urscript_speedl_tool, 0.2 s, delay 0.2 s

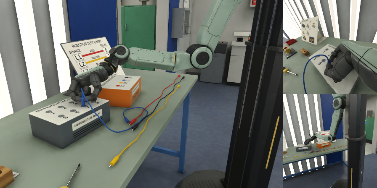R -214 297 725, -1 68 -73, -100 2 4, 0, tips 26 42 130, 25 68 129, 8 54 76, -14 52 68. Base. Camera 400, 0 34 94, 100 0 0

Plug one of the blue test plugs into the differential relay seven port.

speedl(in_tool([0.006, 0.001, -0.005, 0.00, 0.00, 0.00]), a=5)
rq_move(254)
set_thumb([-0.003, -0.051, 0.030])
set_index([-0.012, 0.049, 0.041])
set_middle([0.000, 0.000, 0.000])
set_ring([0.000, 0.000, 0.000])
set_base([0.000, 0.000, 0.00])
